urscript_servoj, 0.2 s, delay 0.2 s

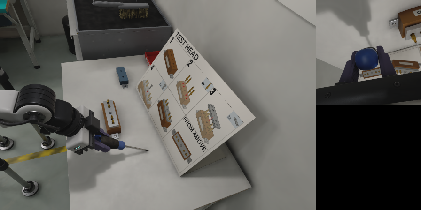R joints 100 92 -86 112 91 -61 3, 690 -306 95, 53 7 -84, -16 99 -2, 32. Torso joints 615. Camera 764 -583 617, 13 63 -77, 99 -5 13
servoj([1.7463, 1.6063, -1.4941, 1.9469, 1.5884, -1.0622, 0.0469])
rq_move(181)
set_torso([0.615])

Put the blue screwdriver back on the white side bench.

servoj([1.8475, 1.4969, -1.6070, 2.0170, 1.4646, -0.9689, 0.0119])
rq_move(186)
set_torso([0.617])
